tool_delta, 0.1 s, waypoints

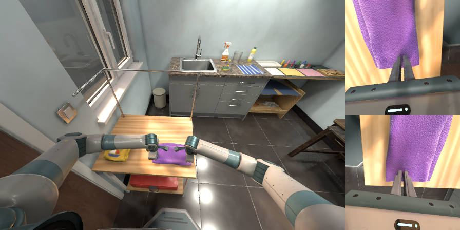R 108 805 366, 1 99 15, 7 -15 99, 7. L -116 805 381, 1 99 15, -7 15 -99, 8. Base. Head 4 45. Camera 1629, 0 71 70, 100 0 0

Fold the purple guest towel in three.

R500462499500500500502 L500539500499500500501 B500500500 E500504
